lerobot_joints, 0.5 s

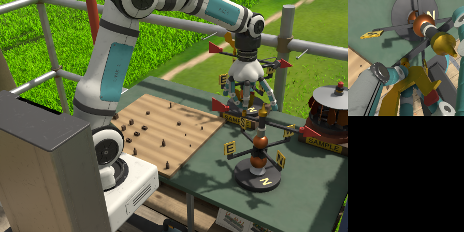R joints 19 18 101 -3 64 169, 538 -180 278, -6 -3 -100, -99 12 6, 4, tips 0 -9 146, 89 -29 145, 7 8 149, -6 9 147, -89 -29 145. Torso joints 652. Base. Camera -421 -590 901, 68 49 -54, 56 -83 -5
{"j1.pos": 19.5, "j2.pos": 17.8, "j3.pos": 101.3, "j4.pos": -3.1, "j5.pos": 63.5, "j6.pos": 168.8, "grip.pos": 3, "thumb_x.pos": 0.0, "thumb_y.pos": -9.0, "thumb_z.pos": 146.1, "index_x.pos": 89.0, "index_y.pos": -29.2, "index_z.pos": 145.0, "middle_x.pos": 7.0, "middle_y.pos": 7.7, "middle_z.pos": 149.1, "ring_x.pos": -5.9, "ring_y.pos": 9.4, "ring_z.pos": 146.8, "little_x.pos": -88.7, "little_y.pos": -28.8, "little_z.pos": 144.6, "t1.pos": 652.1, "forward.pos": 0.0, "left.pos": 0.0, "turn_left.pos": 0.0}

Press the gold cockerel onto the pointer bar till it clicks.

{"j1.pos": 19.5, "j2.pos": 17.8, "j3.pos": 101.4, "j4.pos": -3.1, "j5.pos": 63.5, "j6.pos": 168.8, "grip.pos": 14, "thumb_x.pos": 0.0, "thumb_y.pos": -20.5, "thumb_z.pos": 146.3, "index_x.pos": 103.5, "index_y.pos": -33.3, "index_z.pos": 136.2, "middle_x.pos": 11.8, "middle_y.pos": 15.1, "middle_z.pos": 147.3, "ring_x.pos": -10.1, "ring_y.pos": 14.8, "ring_z.pos": 146.4, "little_x.pos": -104.2, "little_y.pos": -33.3, "little_z.pos": 135.9, "t1.pos": 652.0, "forward.pos": -0.1, "left.pos": 0.1, "turn_left.pos": 0.0}
